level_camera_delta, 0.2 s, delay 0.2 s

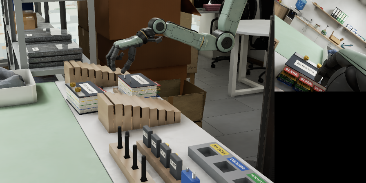R -87 437 1678, -31 94 -14, -90 -34 -29, 28, tips 19 33 149, 30 79 150, 8 80 150, -13 49 79. Base. Camera 583, 0 31 95, 100 1 0

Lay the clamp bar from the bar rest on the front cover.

R481523491513497472501t500499500i500500500m500501500r500499500 B500500500
